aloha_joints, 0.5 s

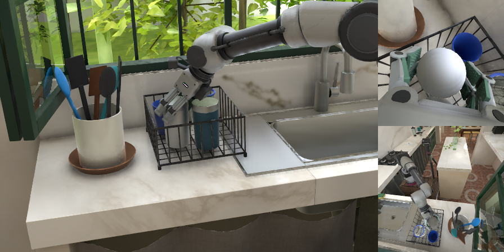R joints -46 36 73 -1 33 2, 874 446 116, 44 43 -79, 70 -71 0, 83. Camera -368 633 609, 90 -16 -40, -20 -98 -5
[-0.798, 0.634, 1.269, -0.026, 0.576, 0.031, 0.74]

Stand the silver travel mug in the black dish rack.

[-0.799, 0.627, 1.245, -0.024, 0.608, 0.030, 0.74]
